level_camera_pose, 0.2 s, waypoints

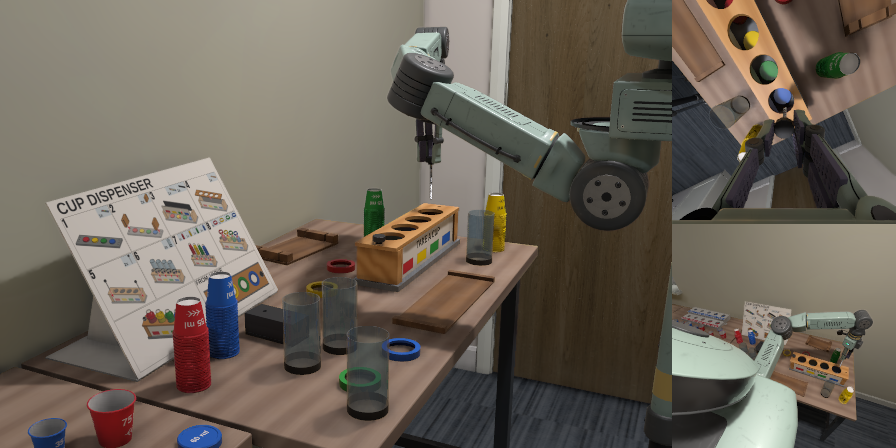R 214 283 1629, 2 100 -1, -55 2 84, 23. Base. Camera 507, 0 26 96, 100 1 0
R554571657502600499445502584023 B500500500

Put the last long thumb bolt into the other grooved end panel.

R561574667501600499428502569014 B499500500
